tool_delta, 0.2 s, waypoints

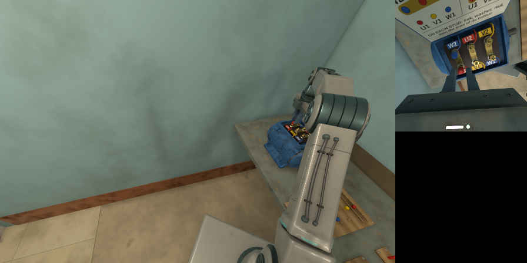R 489 516 571, 0 100 0, -2 0 -100, 21. Base. Camera 750, 0 73 69, 100 0 0

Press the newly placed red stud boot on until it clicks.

R500500509 B500500500
